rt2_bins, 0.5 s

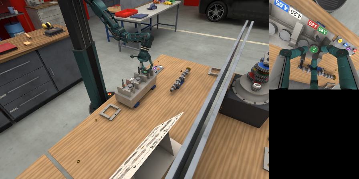R 539 -186 163, 3 7 -100, 32 94 7, 45, tips 0 -29 152, 27 16 152, -27 16 153. Base. Camera 791 -1145 799, -26 72 -65, 95 30 -6

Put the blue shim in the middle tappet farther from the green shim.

0 131 170 147 123 130 133 182 128 128 128 124 126 128 130 127 127 128 128 128
